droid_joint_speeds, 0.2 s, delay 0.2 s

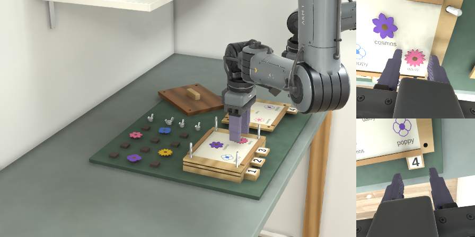R joints -45 -4 7 124 -11 -78 2, 167 -261 93, 0 0 -100, 0 -100 0, 44. L joints -11 12 -47 103 5 -87 40, 238 28 68, 0 0 -100, -6 -100 0, 44. Torso joints 741. Base. Camera -207 1351 737, 39 -83 -41, -91 -42 -1

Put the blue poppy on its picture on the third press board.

[0.00, 0.00, -0.01, 0.00, 0.00, 0.00, 0.00, 0.53, 0.35, -0.41, 0.41, -0.36, -0.20, -0.17, -0.46, 0.53, 0.000, 0.000, 0.000, 0.00]
